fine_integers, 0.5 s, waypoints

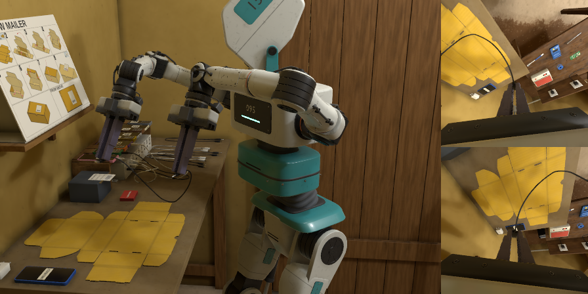R 600 -86 256, 47 23 -85, -44 90 0, 15. L 468 135 256, 43 21 -88, -43 90 0, 8. Base. Camera 993 1229 703, -49 -82 -31, -86 52 -2
59979,-8565,25621,-5846,25292,1676,1472,46763,13457,25607,-5908,25823,1499,772,0,0,0

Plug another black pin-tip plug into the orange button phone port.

59865,-8695,25621,-5737,25318,1640,0,46788,13330,25597,-5906,25817,1499,0,3,-2,-2265
